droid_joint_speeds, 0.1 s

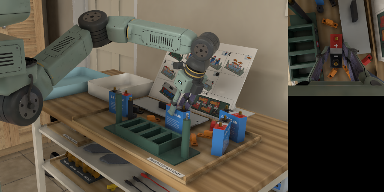R joints -20 117 96 93 76 105 -151, 710 -146 91, 6 41 -91, 99 -15 0, 38. Torso joints 604. Base. Camera -85 -820 471, 65 69 -31, 73 -68 2

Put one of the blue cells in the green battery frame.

[0.01, -0.01, 0.02, 0.00, 0.01, -0.01, -0.01, 0.68, -0.001, 0.000, 0.000, 0.00]
